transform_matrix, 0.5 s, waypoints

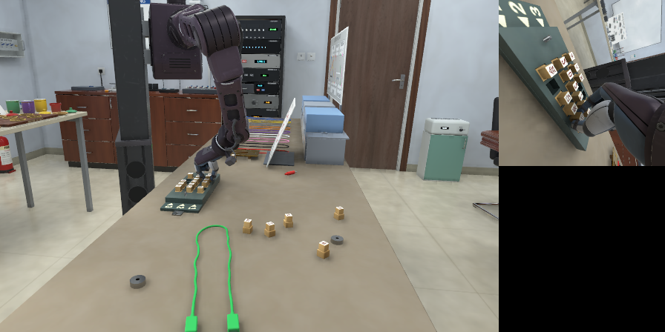R 96 -263 35, 18 41 -89, -91 41 1, 3, tips 13 28 105, 13 51 106, 6 37 57, -9 35 50, -18 33 46. Base. Camera -74 -1239 359, 28 92 -28, 96 -29 1
matrix: -0.371 -0.911 0.180 0.096 -0.811 0.412 0.415 -0.263 -0.452 0.007 -0.892 0.035; gripper: 0.003; thumb: 0.013 0.028 0.105; index: 0.013 0.051 0.106; middle: 0.006 0.037 0.057; ring: -0.009 0.035 0.050; little: -0.018 0.033 0.046
base: 0.000 0.000 0.000

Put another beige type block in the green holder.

matrix: -0.372 -0.911 0.178 0.096 -0.811 0.412 0.415 -0.262 -0.452 0.010 -0.892 0.035; gripper: 0.009; thumb: 0.013 0.022 0.105; index: 0.013 0.055 0.105; middle: 0.005 0.037 0.057; little: -0.017 0.033 0.046
